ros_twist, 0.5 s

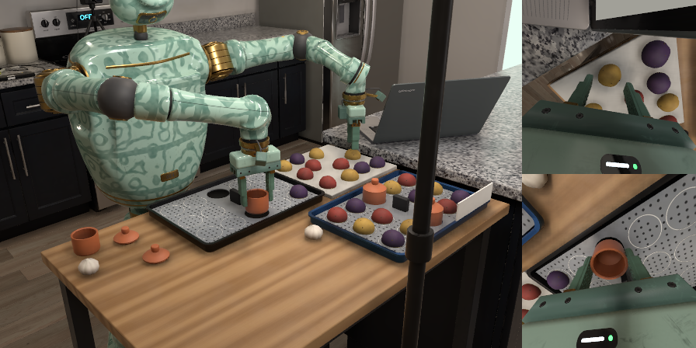R 516 24 56, 0 0 -100, -30 -95 0, 56. L 433 480 62, 1 0 -100, 77 -64 1, 56. Base. Camera 1386 -701 596, -70 60 -39, 66 75 -3

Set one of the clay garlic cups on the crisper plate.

right_twist: {linear: {x: 0.000, y: 0.001, z: -0.042}, angular: {x: 0.00, y: 0.00, z: 0.00}}
right_gripper: {position: 0.052}
left_twist: {linear: {x: 0.002, y: 0.001, z: -0.065}, angular: {x: 0.02, y: 0.02, z: 0.00}}
left_gripper: {position: 0.056}
cmd_vel: {linear: {x: 0.000, y: 0.000}, angular: {z: 0.000}}
